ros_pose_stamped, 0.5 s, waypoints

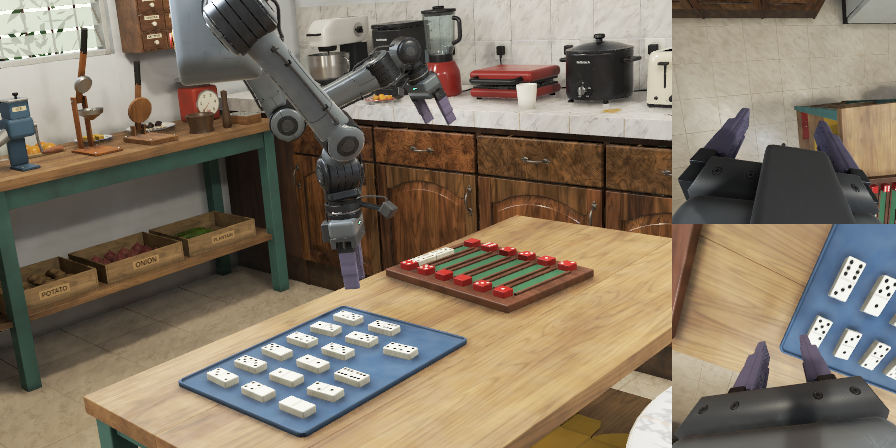R 194 -474 891, 6 -3 -100, -35 -94 0, 44. L 579 255 1057, 41 7 -91, 33 -94 7, 94. Base. Camera -57 -2026 1434, 14 95 -27, 98 -17 -8
right_pose: {position: {x: 0.1939, y: -0.4739, z: 0.8912}, orientation: {x: 0.983, y: -0.178, z: 0.030, w: 0.007}}
right_gripper: {position: 0.0439}
left_pose: {position: {x: 0.5793, y: 0.2552, z: 1.0572}, orientation: {x: 0.961, y: 0.173, z: 0.214, w: 0.000}}
left_gripper: {position: 0.0940}
base: {forward: 0.0000, left: 0.0000, turn_left: 0.000}

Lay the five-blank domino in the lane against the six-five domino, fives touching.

right_pose: {position: {x: 0.0542, y: -0.6004, z: 0.8765}, orientation: {x: 0.901, y: -0.430, z: 0.046, w: 0.022}}
left_pose: {position: {x: 0.5796, y: 0.2553, z: 1.0574}, orientation: {x: 0.961, y: 0.173, z: 0.214, w: 0.000}}
base: {forward: -0.0001, left: -0.0001, turn_left: 0.000}
